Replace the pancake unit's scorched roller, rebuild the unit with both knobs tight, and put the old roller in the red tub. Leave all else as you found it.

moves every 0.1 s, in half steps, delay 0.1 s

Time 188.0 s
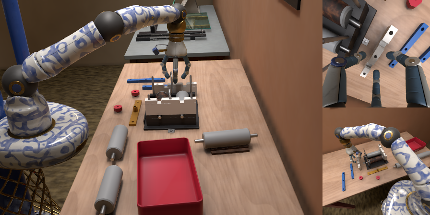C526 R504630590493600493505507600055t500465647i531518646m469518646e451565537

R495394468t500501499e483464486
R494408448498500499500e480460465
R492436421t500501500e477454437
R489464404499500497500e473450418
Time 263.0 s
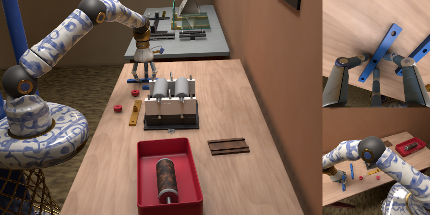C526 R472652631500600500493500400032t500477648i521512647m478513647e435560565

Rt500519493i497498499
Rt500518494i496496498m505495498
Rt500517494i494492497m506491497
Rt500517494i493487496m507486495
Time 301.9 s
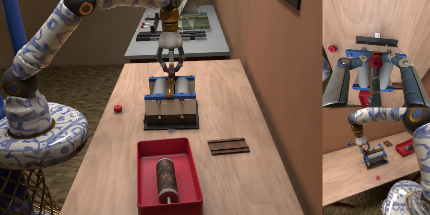C526 R500618567497600501577502436027t500478646i519511646m482510646e435541523

R499500502500612500500
R499500502500610500500e487490513
R499500502501612498500i487490493
R499500502501612498500
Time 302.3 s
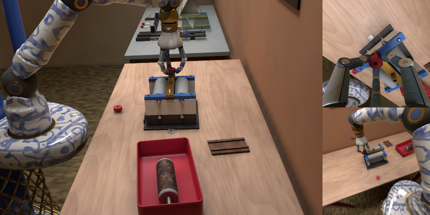C526 R500618567498600502506502400027t500478646i519511646m482510646e432539526

R499500502500612500500
R499500502500608500500
R499500502501586498500
R499500502501560498500
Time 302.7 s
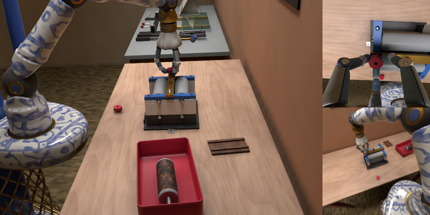C526 R500618567500600502434502425027t500477646i519511646m482510646e429537530

R501500503500532500500
hold
hold
R500500500500502500500t500510496i490493496m510491495
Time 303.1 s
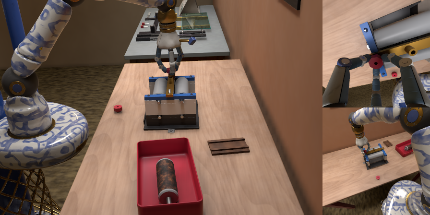C526 R500618568501600502420502440027t500477646i520510646m482510646e428537531

R500500500500504500500t500503499i497497499m504497499
R502498501499504502500t500499500i501500500m499500500
R503496502496498502500t500499500i501501500m499501500
R503496502496480502500t500499500i501501500m498501500
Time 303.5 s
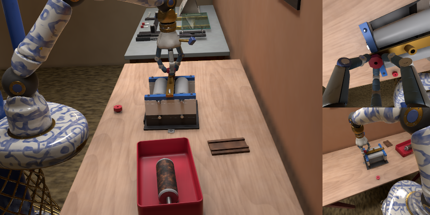C526 R500618568500600501418501442030t500476646i521511646m481511647e429537532

R502498501498456499500t500498499i501500499m498500499
R501498498500426500500t500497500i503500499m497501499
R500498500500400500500t500498500
R500500500500390500500m497502500
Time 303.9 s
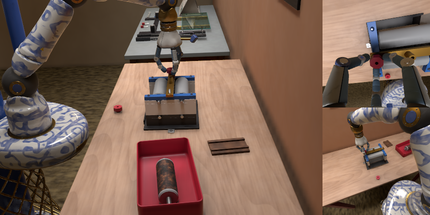C526 R500618568500600500447500415036t500474646i523513646m479512646e430538530

R498500499500386500500t500498501i501501501m497502501
R498500499500386500500i501501501
R501500498498386499500
R500500500498386499500t500499500
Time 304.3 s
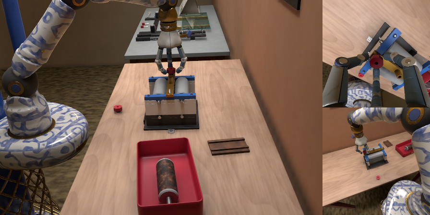C526 R500618568500600500516500401040t500472646i525514646m476514647e431539527

R500500500499386502500i500501500
R500500500499386502500m499500500
R500500500500388500500
R498498499500388500500e515512474
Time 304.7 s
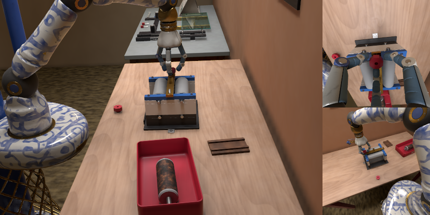C526 R500618568500600500589500454042t500471646i525515647m475514647e433540523

R498500499499386502500
R501500498499386502500
R500500500500388500500
R500500500500388500500
